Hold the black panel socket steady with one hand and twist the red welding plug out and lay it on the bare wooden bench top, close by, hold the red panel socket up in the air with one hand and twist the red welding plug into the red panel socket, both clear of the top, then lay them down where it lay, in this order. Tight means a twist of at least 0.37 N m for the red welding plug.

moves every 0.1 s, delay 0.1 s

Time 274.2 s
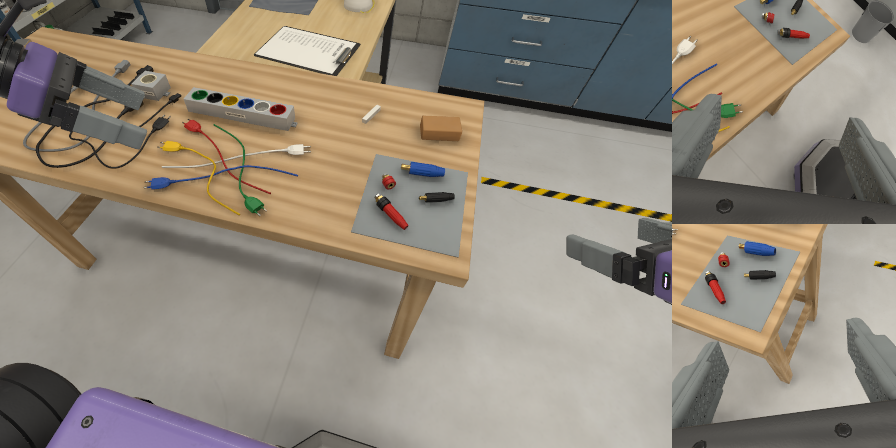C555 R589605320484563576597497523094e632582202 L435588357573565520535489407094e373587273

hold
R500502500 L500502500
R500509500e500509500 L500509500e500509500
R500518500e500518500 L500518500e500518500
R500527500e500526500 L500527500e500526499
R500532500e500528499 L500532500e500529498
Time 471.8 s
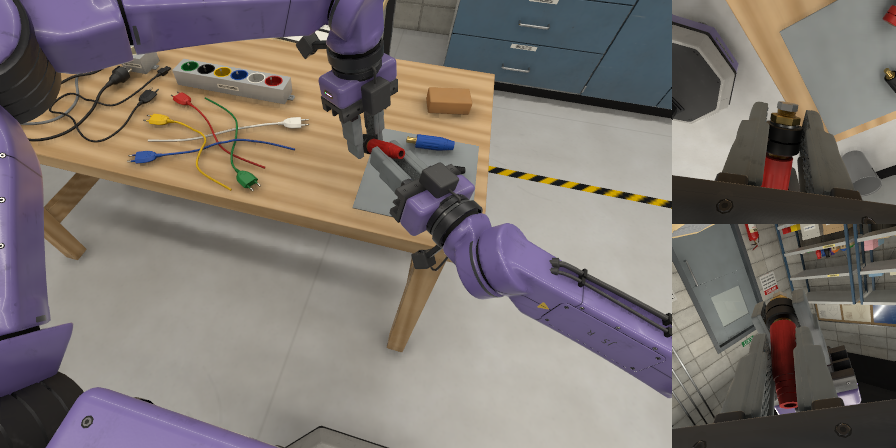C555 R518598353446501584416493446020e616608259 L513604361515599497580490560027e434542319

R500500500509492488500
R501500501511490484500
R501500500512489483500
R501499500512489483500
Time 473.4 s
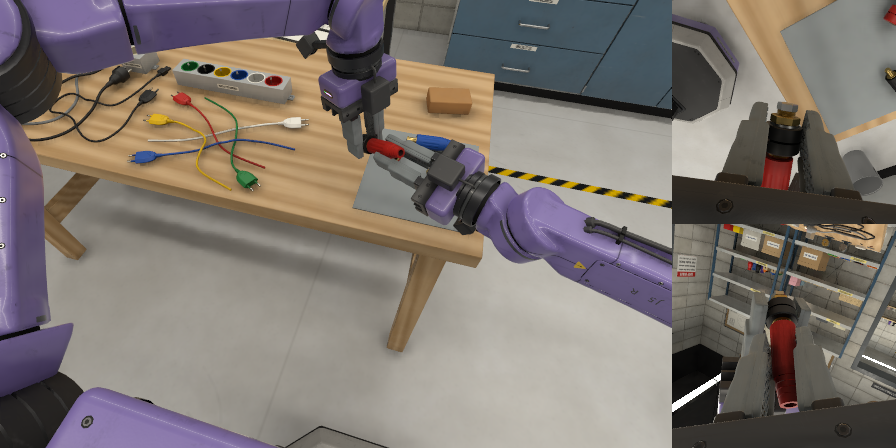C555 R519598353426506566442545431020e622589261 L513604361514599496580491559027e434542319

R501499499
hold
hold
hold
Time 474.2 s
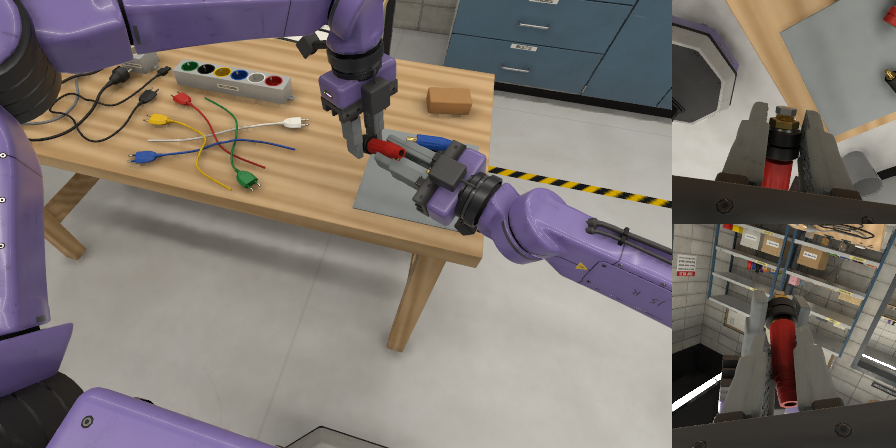C555 R519598353425506566442544431020e622589261 L513604361514599496580491559027e434542319

R499500501501499499500
R499500501503497496500
R500500501506495492500
R500500500508493488500
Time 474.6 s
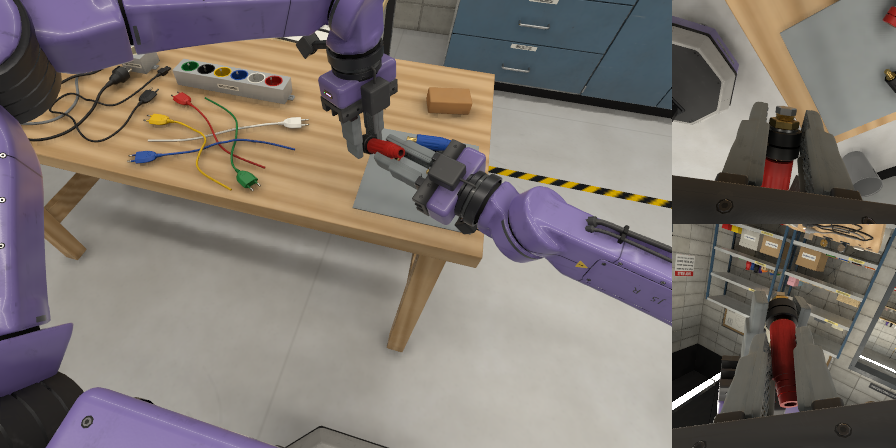C555 R519598353425506566444546431020e622588261 L513605361514599496580491559027e434542319

R500500500510492486500
R500499500510491485500 L500499499
R500499501510491485500
R500499501510490485500
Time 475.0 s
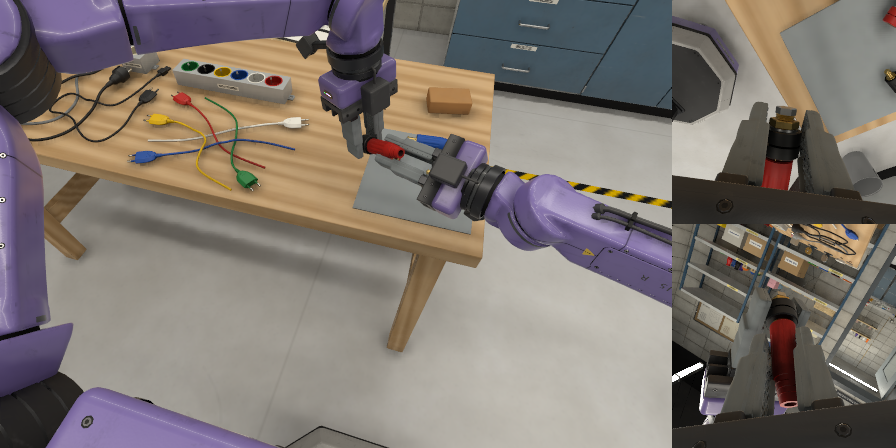C555 R519598353420512559459561433020e622580263 L513605361514599496580491559027e434542319

R500499501510490485500
R500500501509491486500
R499500501508493488500
R499500500506495492500
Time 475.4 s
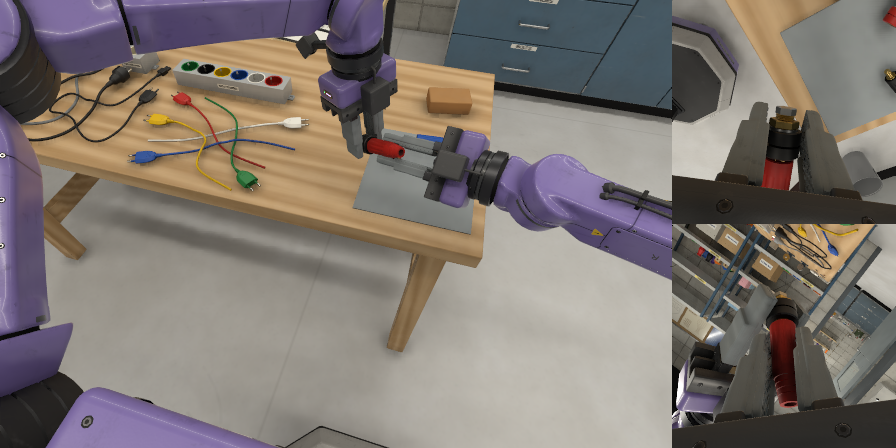C555 R519598353417518553475572436020e622576264 L513604361514599496580491559027e434542319

hold
R500499499
R501498498
hold
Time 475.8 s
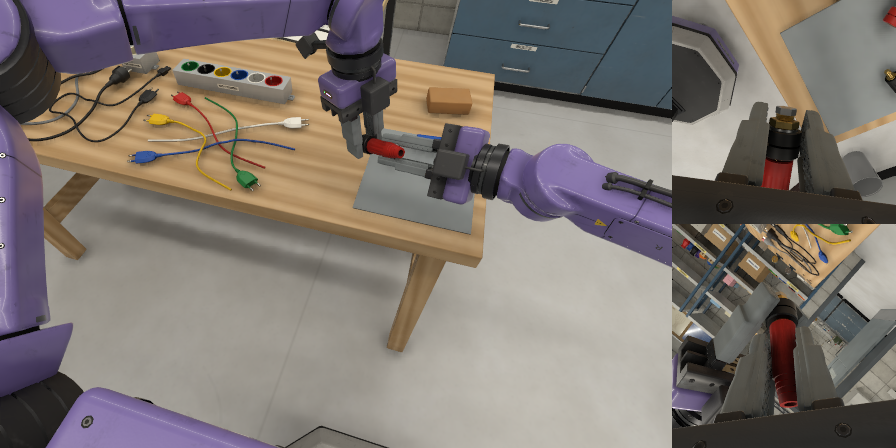C555 R519598353416521550483577439020e621573264 L513604361514599496580491559027e434542319

hold
hold
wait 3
R499500500500500499500
R499500500501499498500
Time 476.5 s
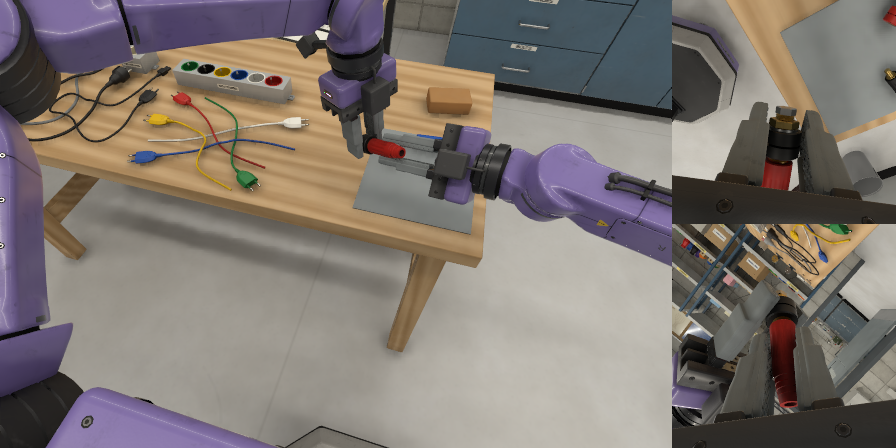C555 R519597353416521550483577439020e621573264 L513604361514599496580491559027e434542319

R499500501504497494500e497489503
R500499500507494490500
R500499500509492487500
R500499500510491485500
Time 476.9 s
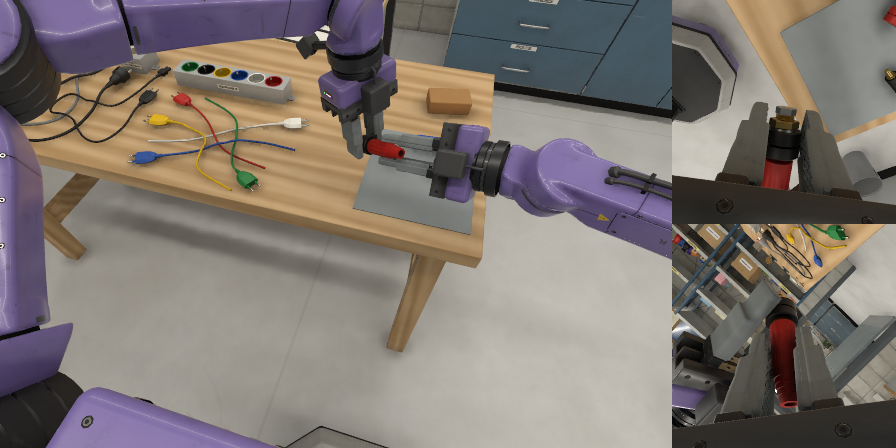C555 R519598353416524548490581442020e621571265 L513605361514599496580491559027e434542319

R499499500510490485500
R499499500510490485500
R499499500511490485500
R499499500510491485500
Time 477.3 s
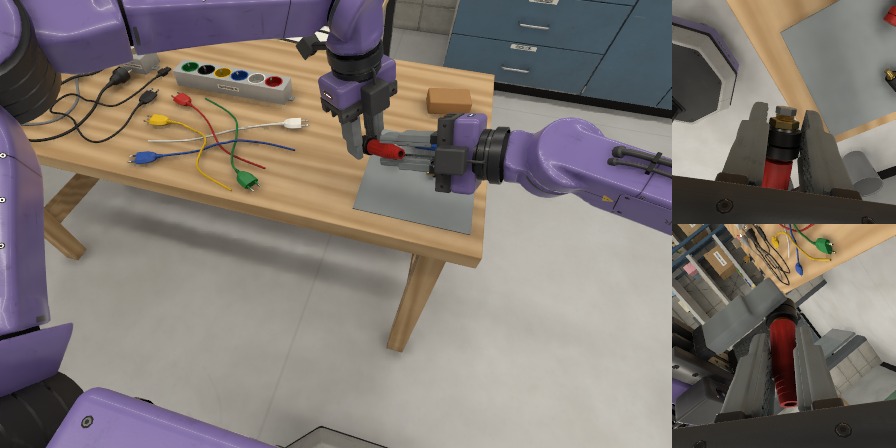C555 R519598353416534542512587452020e618564267 L513605361514599496580491559027e434542319

R499499500509492487500
R500499500507493490500
R500499499
hold
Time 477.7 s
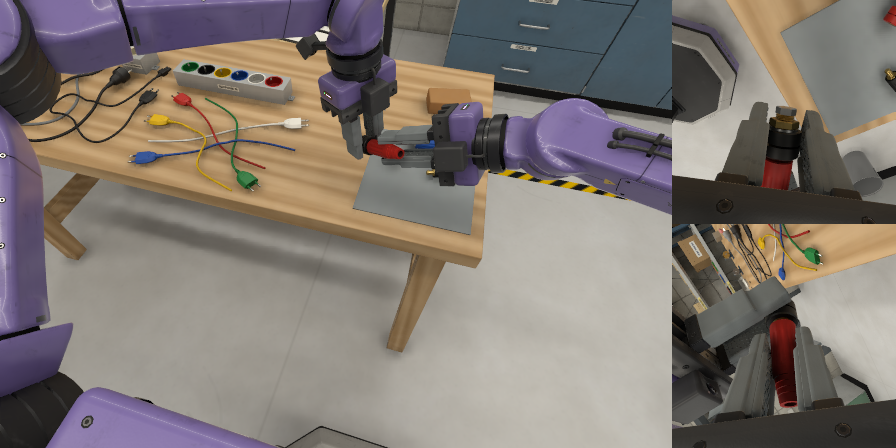C555 R519597353418541539526588461020e616561268 L513605361514599496580491559027e434542319

R501498498
hold
hold
hold
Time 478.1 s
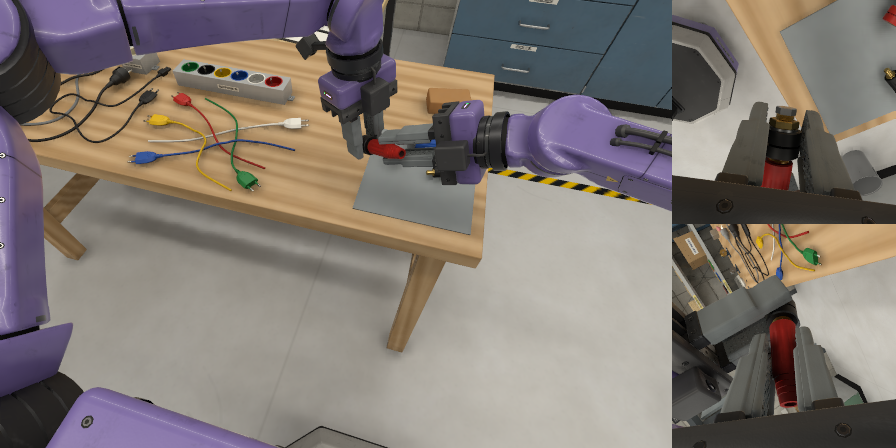C555 R519597353418541539527589462020e616560267 L513605361515599496580490559027e434542319

hold
R500499499499501502500
R501499498497502504500
R501499498496503505500
R502499498496503505500
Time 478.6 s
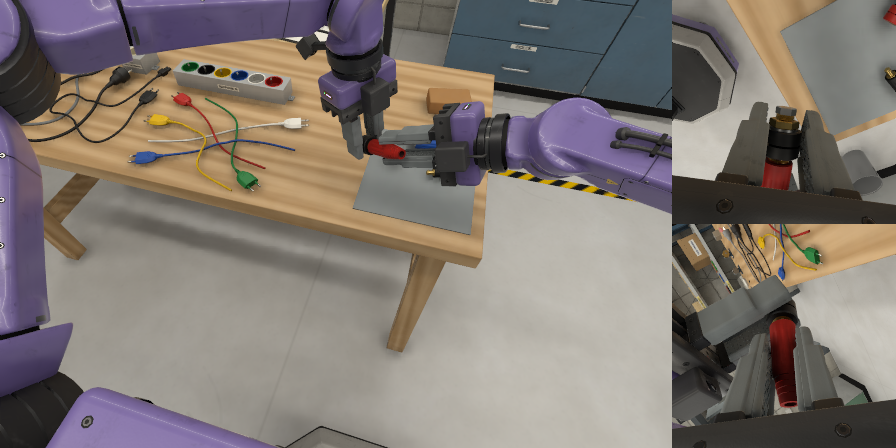C555 R519597353417540539524589460020e617561267 L513605361515599496580490559027e434542319

hold
hold
hold
hold
Re502506499
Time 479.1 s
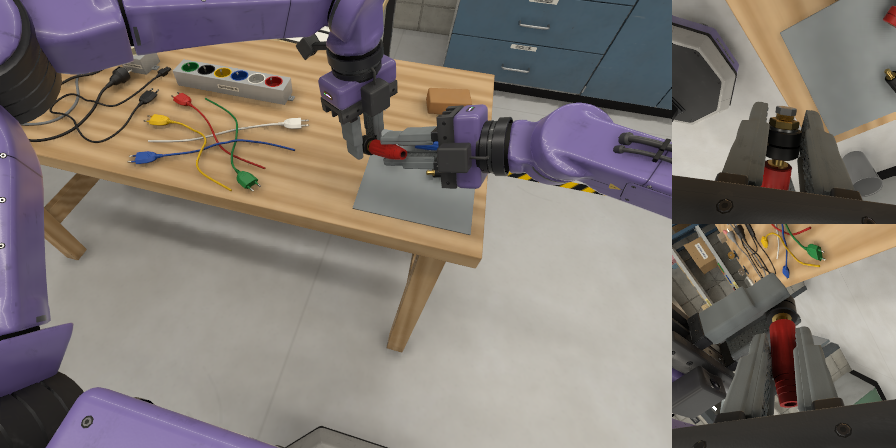C555 R519597352417538540520588457020e618562266 L513605361514599496580491559027e434542319

Re504515499
Re505524500
Re505531501
R500500500e505533500
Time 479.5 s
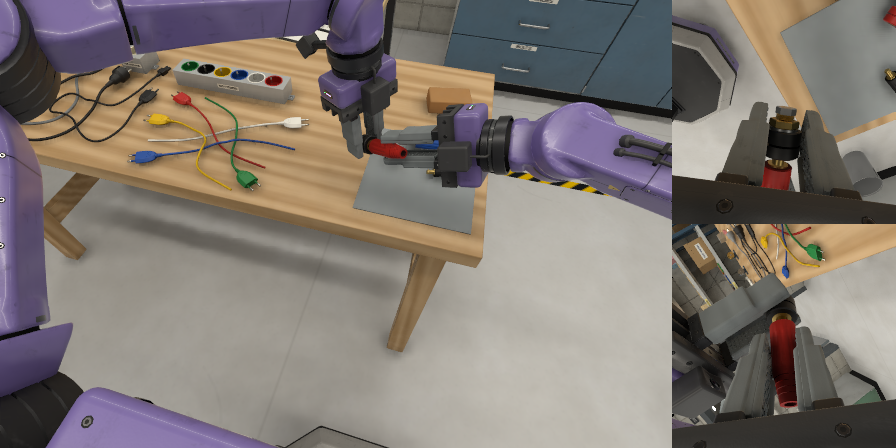C555 R519596352417539540520588457020e618565266 L513604361514599496580491559027e434542319

R500499499e504528499
R501499498e504519497
R502497496
R504496494
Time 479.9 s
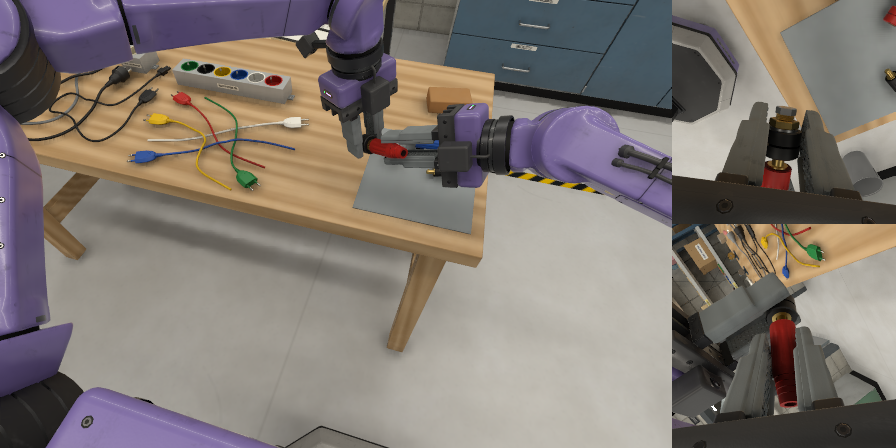C555 R520596352417539540520588457020e620573266 L513604361514599496580491559027e434541319

R505495492
R506494490
R508492486 L502501503501500502500
R510492480 L506502510504500505500
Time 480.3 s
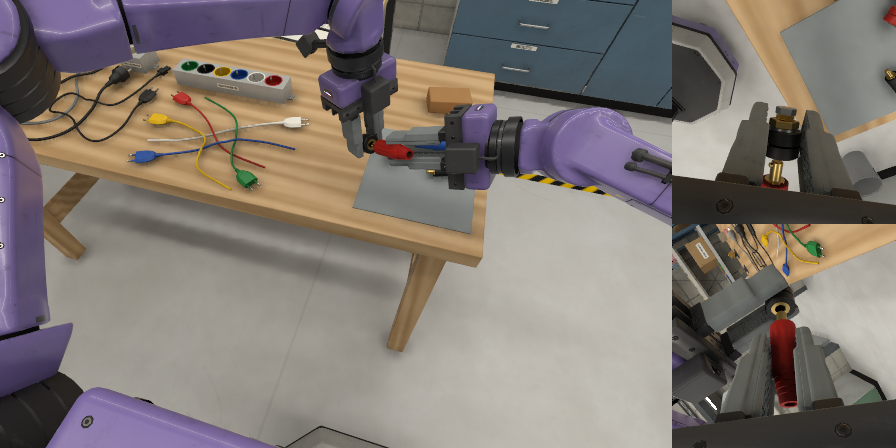C555 R521594350417538540520588457020e621573264 L513604361514599496580491559027e434541319

R508497479503500494500 L511504519508500508500
R502507484509501483500 L516506527511500512500
R494519492514502473500 L519507533514500515500
R485528499517503466500e476439513 L519508537515500516500
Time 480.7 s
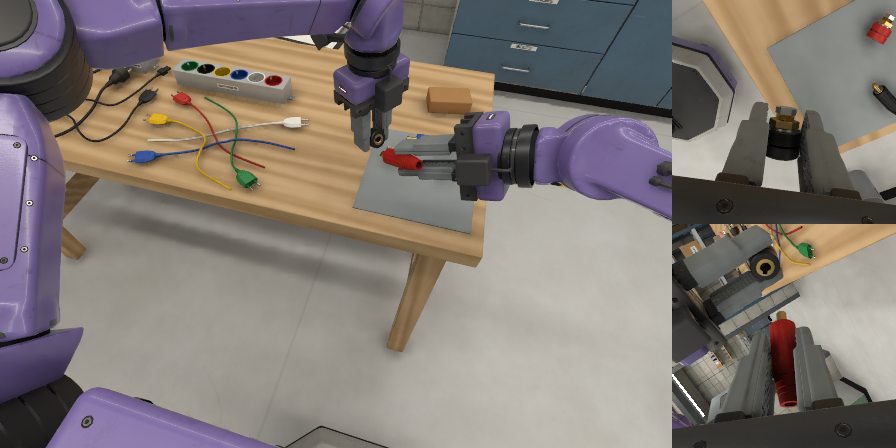C555 R523594344421544543528588462020e624570259 L516606367505600504581494559027e441541320

R482534505518504463500e463433521 L519508538516500516500
R481537509519504462500e453440528 L519507536516500516500
R481538514519504462500e448457534 L518506531514500514500
R482536520520503462500 L515504525512500512500
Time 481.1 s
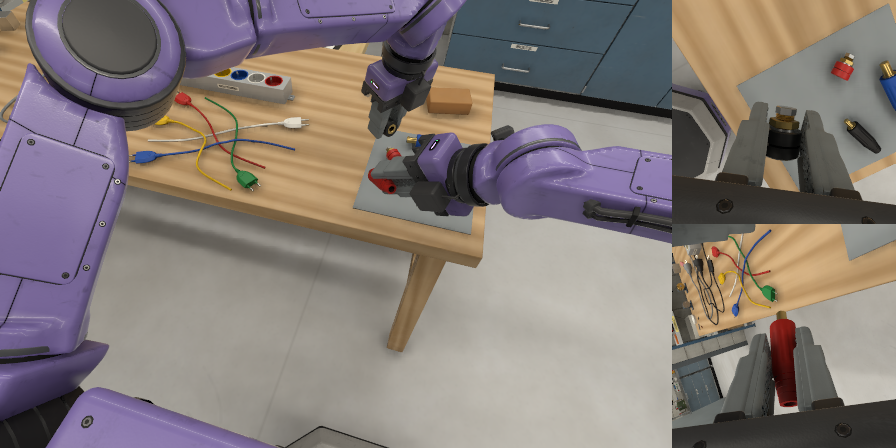C555 R517608346447563557564574478020e611548268 L523609379486597521581499558027e464545318

R481534526520504462500 L511502518509500508500
R479534531520504462500 L506501511
R477534533520504462500
R477534534520504462500e418510538
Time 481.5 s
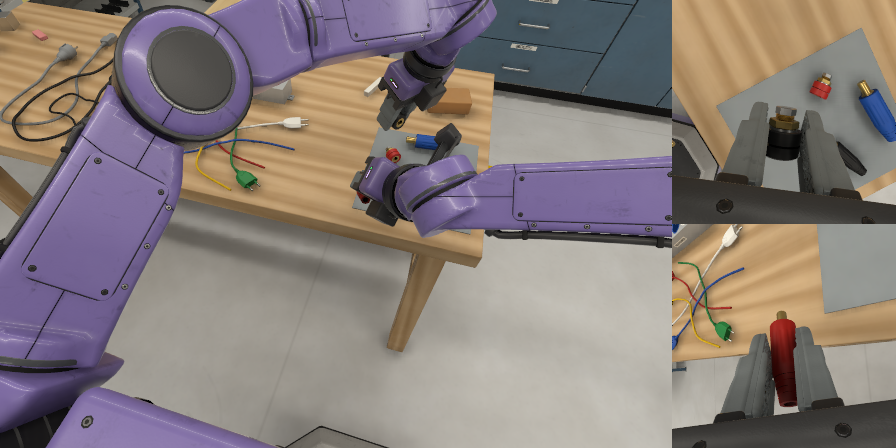C555 R512617353473566570586550486020e596545277 L526609384479594528581501558027e471548317

R478532533521503462500e418519533
R481531531520503462500e422529527
R483531528518503467500e431535521
R485535525513502478500e453547518 L501500500
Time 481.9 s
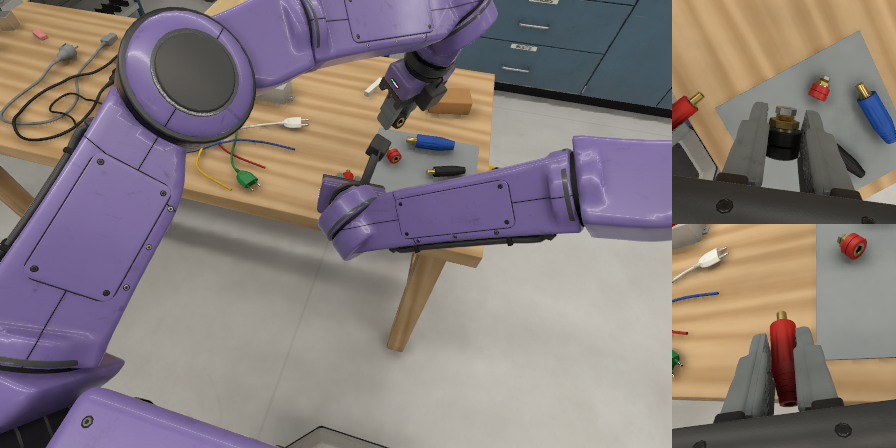C555 R506628364501555583599513490020e571549288 L526609384479594529581501558027e472548317

R489539522507501488500e472549514
R494539518e487548511
R498535514501500498500e497541507
R500527510e502535505
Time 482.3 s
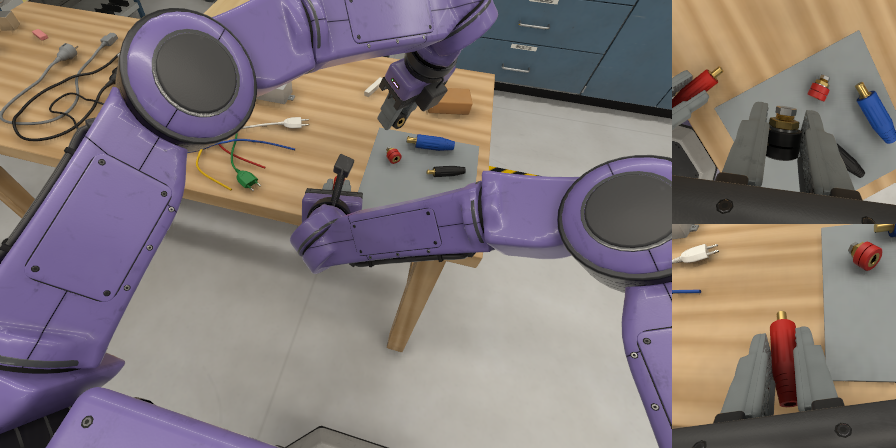C555 R503639371510547588599499489020e559563293 L526610384479594529581500558027e472548317

R500519506e502525503
hold
hold
hold
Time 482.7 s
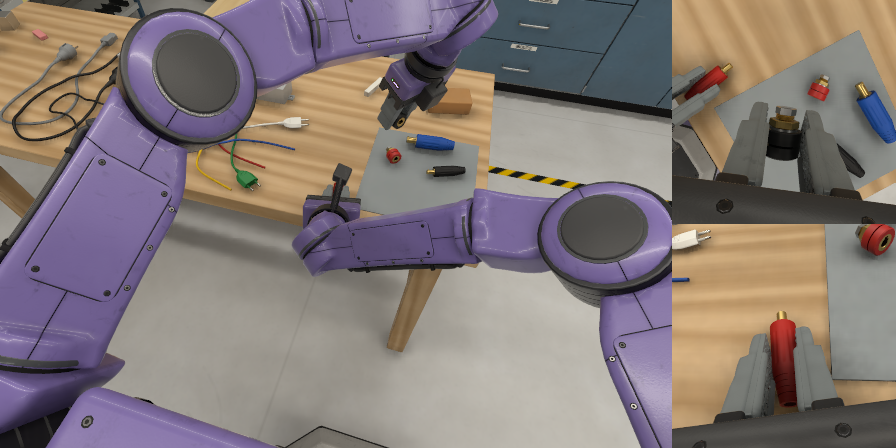C555 R503645373510547588599499489020e559572295 L526609384479594528581500558027e472548317

hold
R500501500501500500500
R500502500503500500500
hold
R500501500502500500519
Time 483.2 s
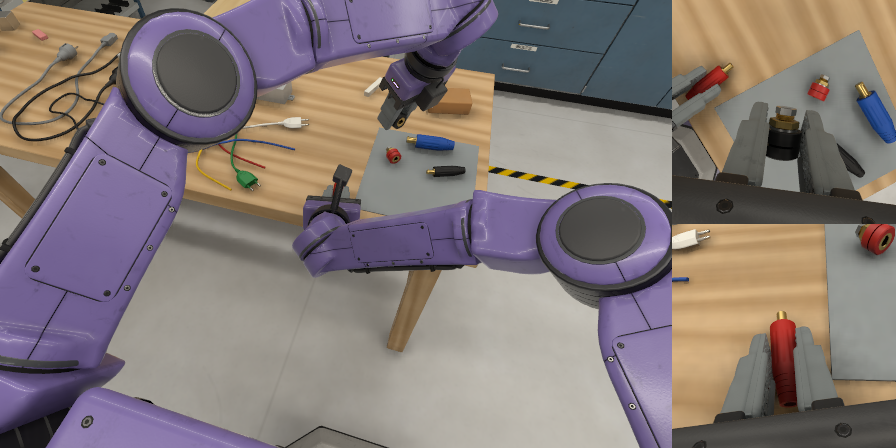C555 R503646374510546588599499489020e559572295 L526609384479594529581500558027e472548317

hold
hold
hold
R500499499
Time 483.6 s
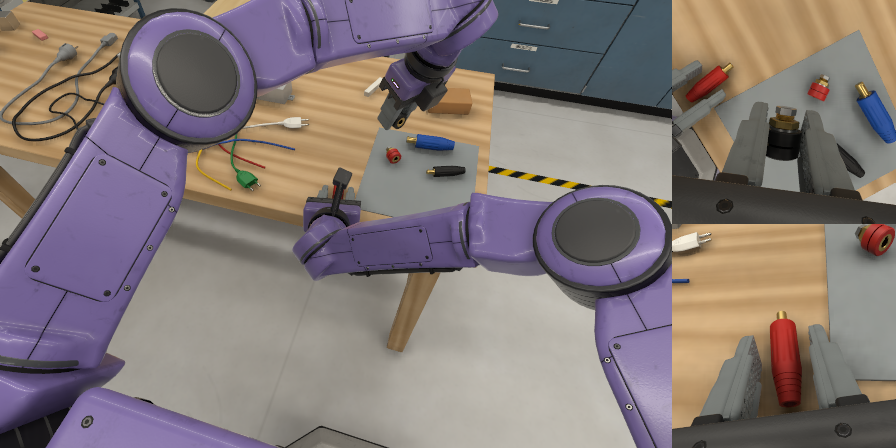C555 R503646374510545589599499489039e559573295 L526610384479594528581501558027e472548317

R499493495
R500486490 L500501500
R501477481 L499507499
R505472472e517475497 L497516498
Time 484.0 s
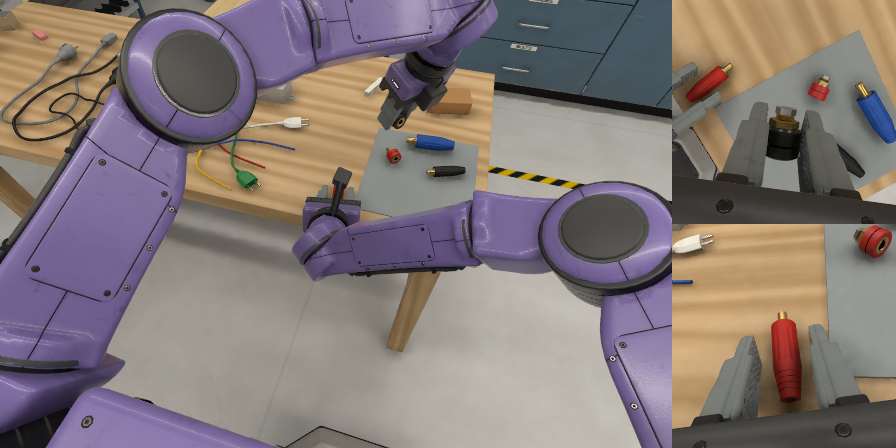C555 R502644372510545589599499490039e560572295 L526610384479594528581501558027e472548317

R512475461499500500500e524475496 L495530496
R521481453e531475494 L493542495
R526489451498500500500e530478493 L492552494
R527493453e528482493 L492557494
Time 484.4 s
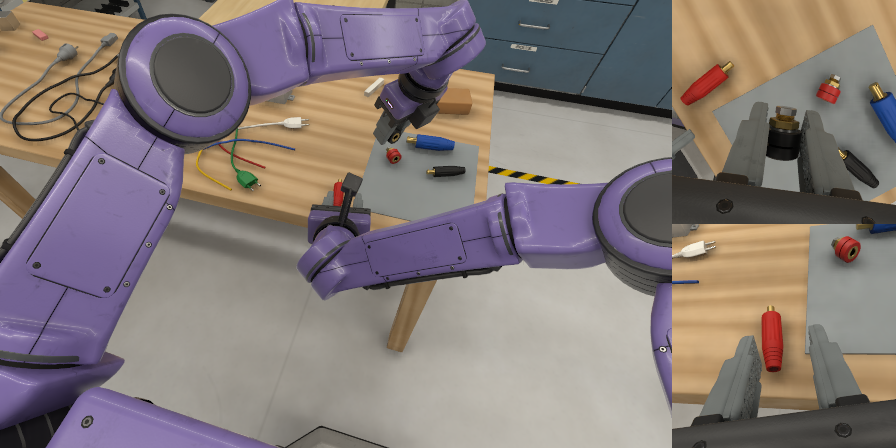C555 R507636360509545589599499490039e566564294 L524619383479593529581501558027e470550319

R525496458e523485493 L494557495
R521497464499501500500e519489494 L496553496500501500500
R517498472e514492495 L498546497
R513498479e511494496 L499538498
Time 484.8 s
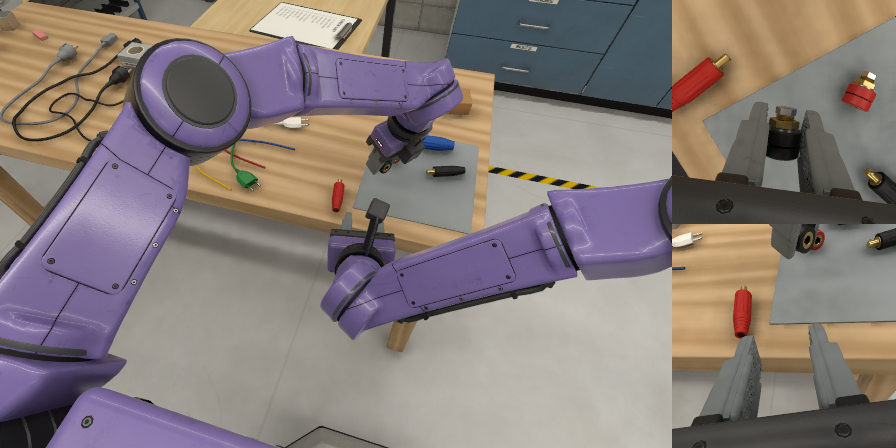C555 R514635347509546588599500490039e574558291 L522637382479594528581501558027e469556322

R508499487 L499529499
L499520500
L500512500
hold
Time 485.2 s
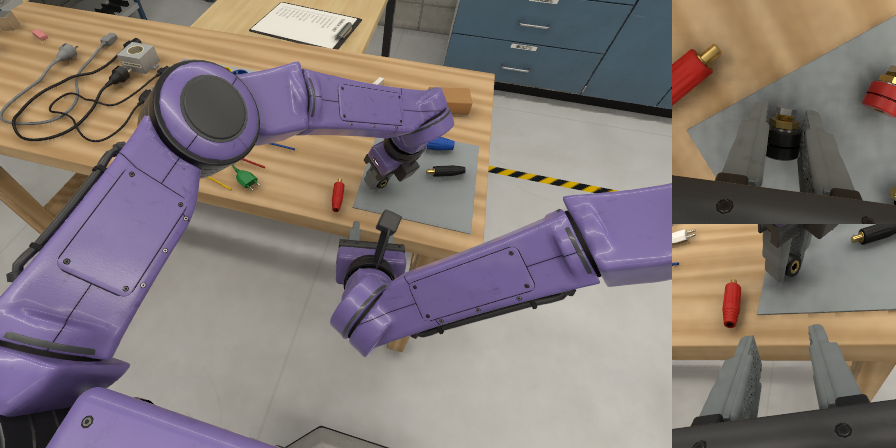C555 R516634343510547588599500489039e577557290 L522646382479593529582501558027e469562323

hold
hold
L500499500
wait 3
L500499500
hold
L500499500
hold
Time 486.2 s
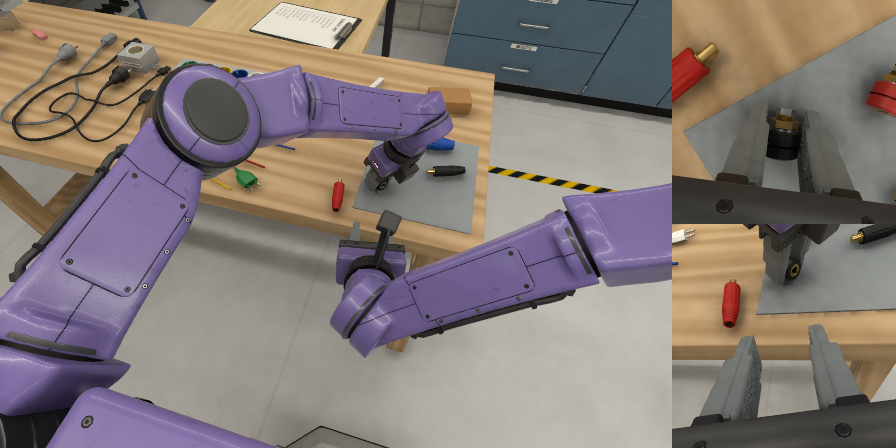C555 R516634343510547588599500489039e577557290 L522647382479593529582501558027e470563323

hold
L500499500500500500510
L500499500500500500506
hold
L500500500
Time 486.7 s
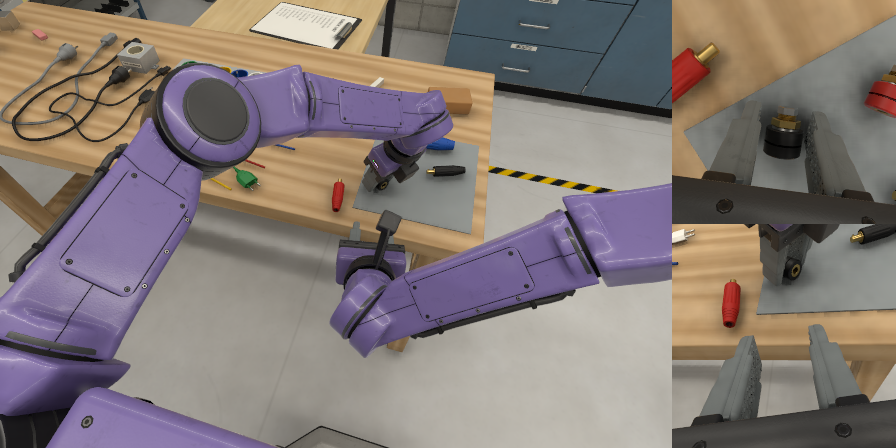C555 R516634343510547588599500489039e577557290 L522646382479593529582501558033e470562323

L501500501
L503499502
L505498503
L507497504
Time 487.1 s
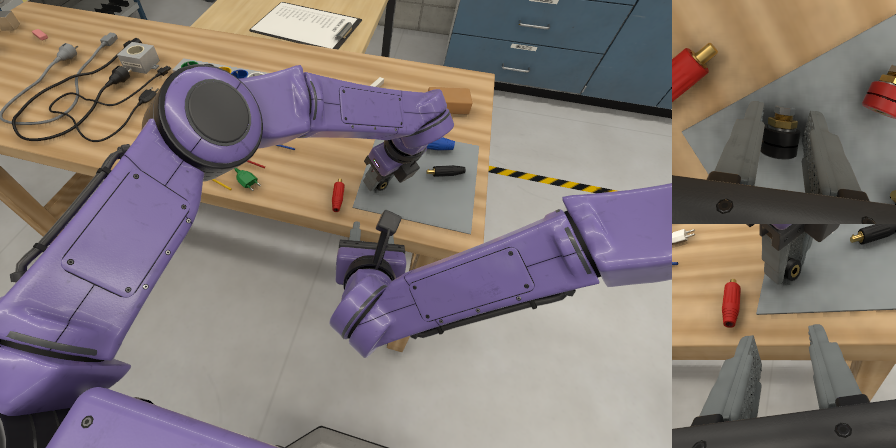C555 R517634343510547588599499489039e577557290 L523646382479593529582501558033e470563323

L507498504
L507499504
L505500504
L504500503
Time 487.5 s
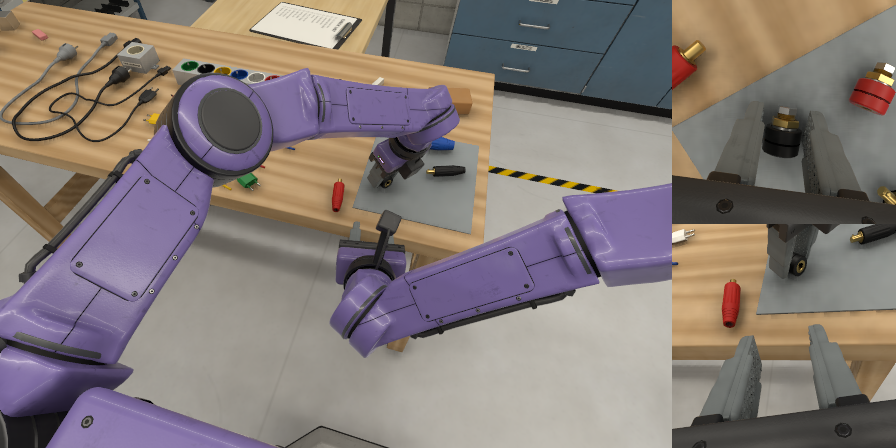C555 R516634343510547588599500489039e577557290 L525646383479594528582501558033e472564322

L503496502500500500507
L502489501
L501478502
L501466504
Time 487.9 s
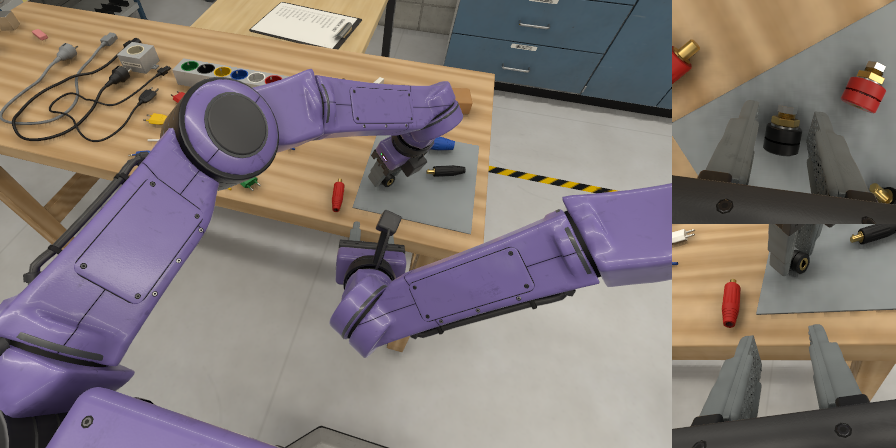C555 R516634343510547588599500489039e577557290 L526644384479594528582501558040e474565322

L504465512500504498500
L510473523499511493500
L515485531498516490500
L516496533498518489500
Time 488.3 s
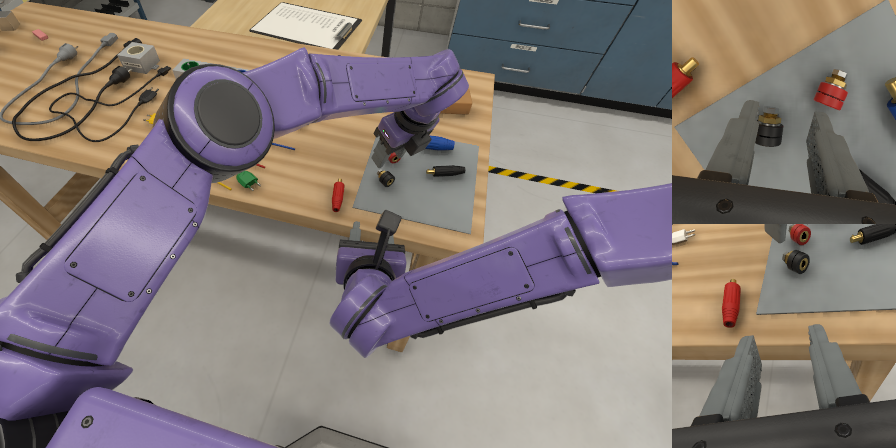C555 R516634343510547588599500489039e577557291 L528634388484594529585498553040e473562321

L514501530498516490500
L511503524499513492500
L508503517499509495500
L504502510500505497500
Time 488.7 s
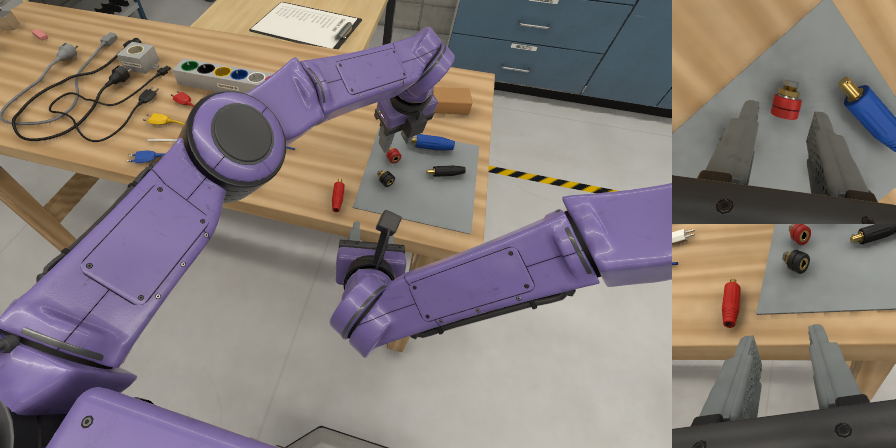C555 R516634343510547588599499489039e577557290 L532634397498596528592490538040e475569322

hold
hold
hold
hold
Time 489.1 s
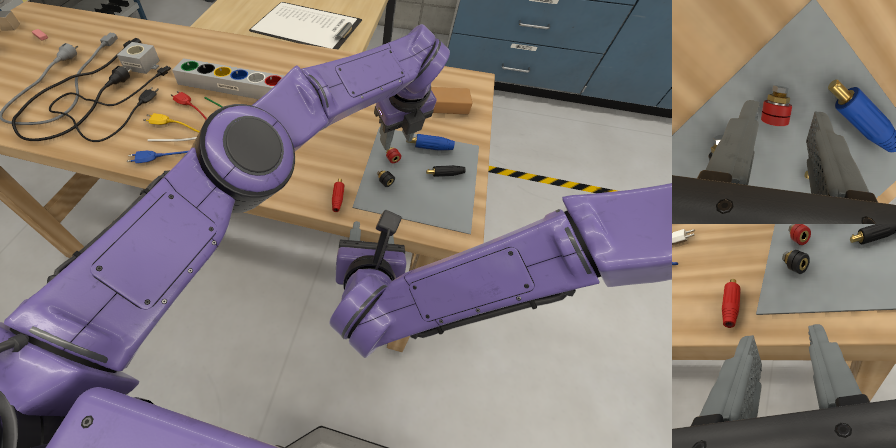C555 R516634343510547588599500489039e577557290 L533634399501596528593489535040e477572321

L500508500
L500516500
L500525500
L500527501
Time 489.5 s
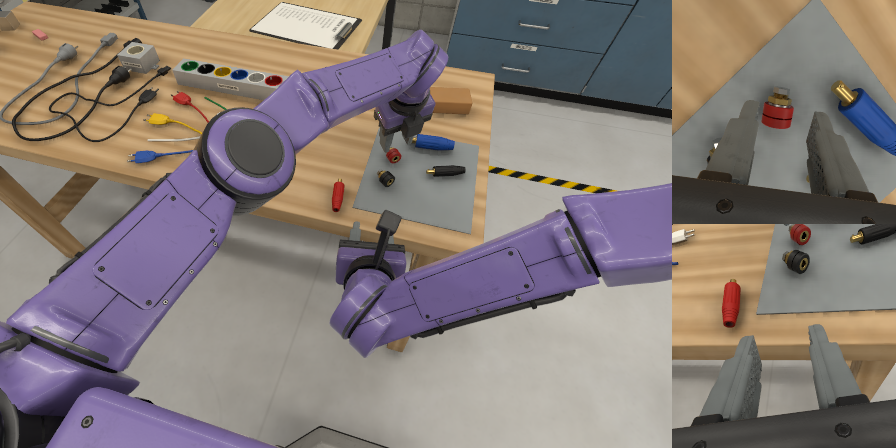C555 R516634343510547588599500489039e577557290 L532637399501596528593489535040e477573321

L501525500
L501519500
L500512500
L500506500
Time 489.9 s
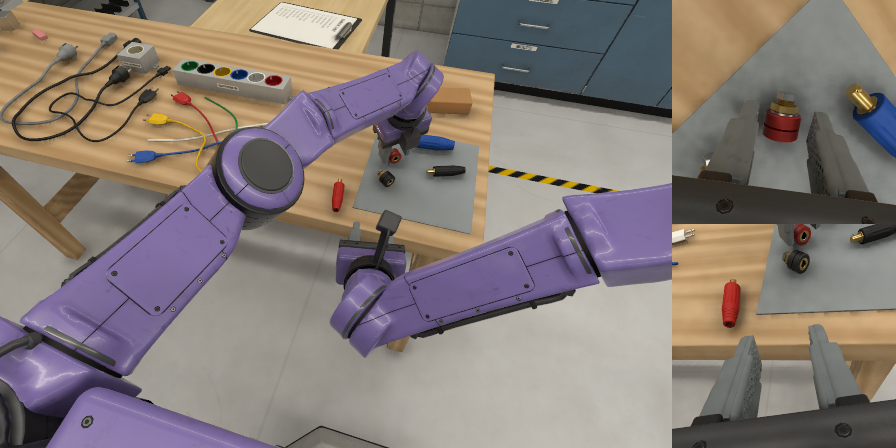C555 R516634343510547588599500489039e577557290 L533645399501596528593489535040e479579320

L500503500
hold
hold
L500500500500500500460
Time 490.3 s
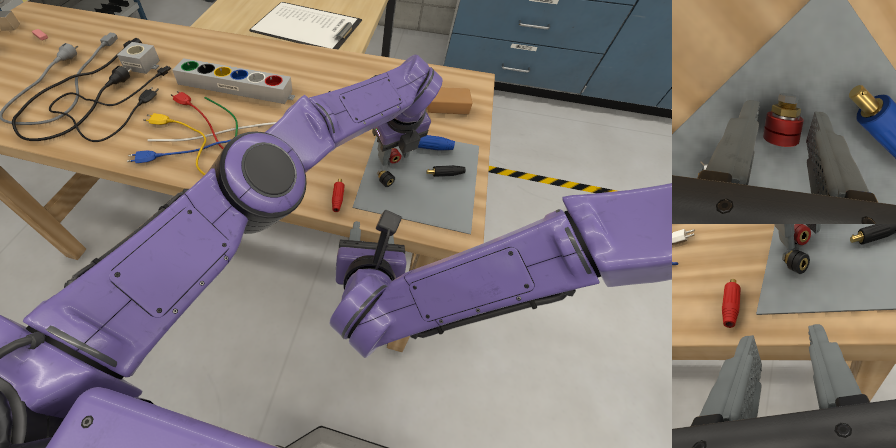C555 R517634343510547588599500489039e577557290 L533646399501596528593489535040e479580320

hold
hold
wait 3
L500491499
R499500501 L499482497
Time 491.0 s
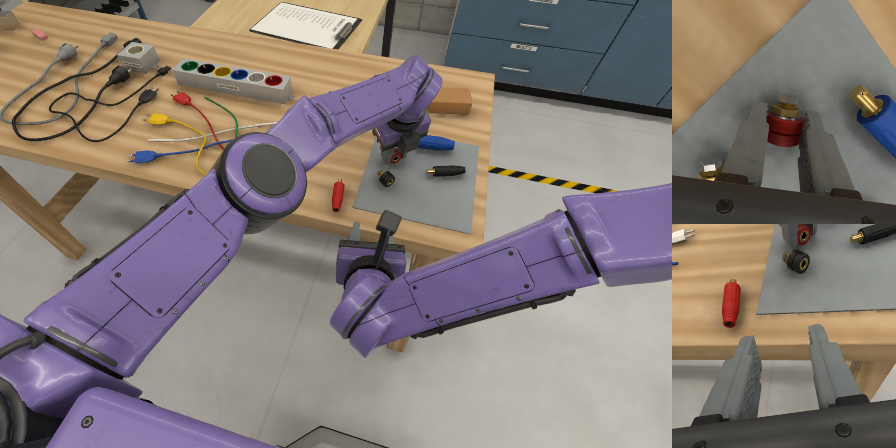C555 R516634343510547588599500489039e577557290 L533646399501596528593489535027e480580320

R495500506 L498467494
R489500514 L497455490500499499500
R481500524 L496446485499497497500
R474500533e478512507 L494441480497493494500
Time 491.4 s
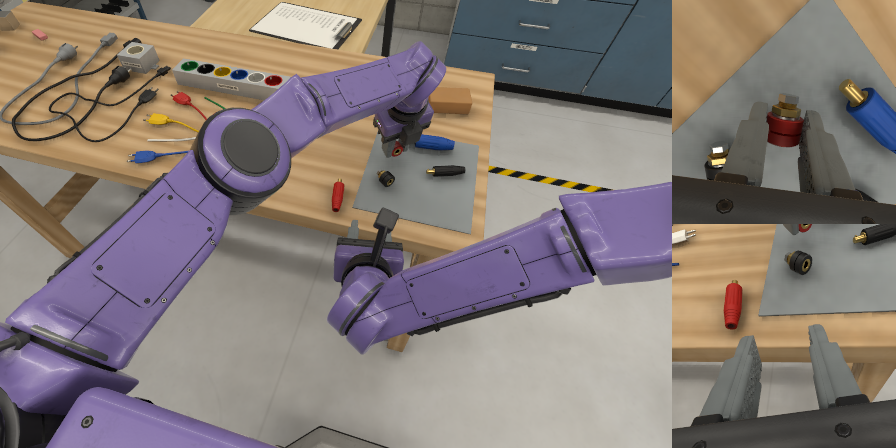C555 R515634344510547588599499489039e576557291 L532638398501596529593488535027e475572322

R469501539501500500500e473516508 L493440474495488490500
R469501541e472517507 L492440470494484487500
R474502540e475516505 L492444469494483485500e456456497
R481502537501500500500e480515504 L492447470494483485500
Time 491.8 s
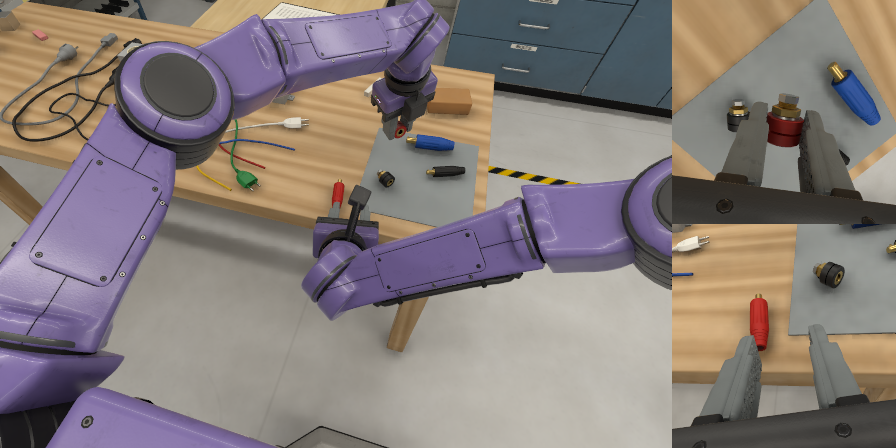C555 R507635356511546588599499489039e568561293 L530620391507596526587482545027e463556323

R489502531 L493454473494485487500
R496502524 L495461477495488489500
R499501515 L496470482496490492500
L497478487497493494500
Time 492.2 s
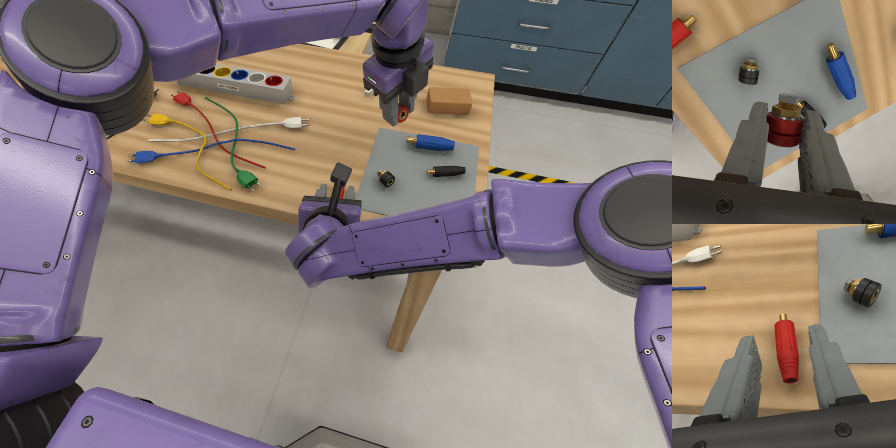C555 R502636366511546588599499488039e563565294 L528605383517596523575472560027e451546322

L498486492498495496500
hold
L500497498
hold
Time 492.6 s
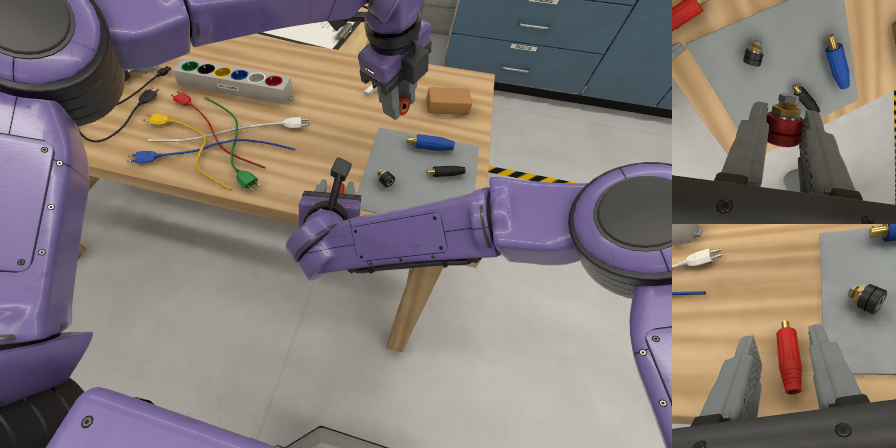C555 R502636368511546588599499488039e562566294 L527599379521595522569470566027e447543321

hold
hold
R501505506
R501511513
R501518517500499500500
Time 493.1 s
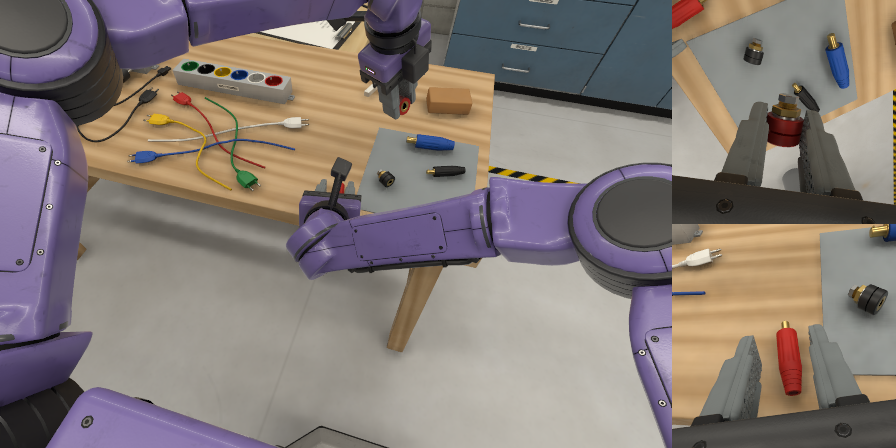C555 R502636369511546588599499488039e562566294 L527599379521595522569470566027e446543321

R501523516
R501522510e496519502
R500519505e497515501
R500512501
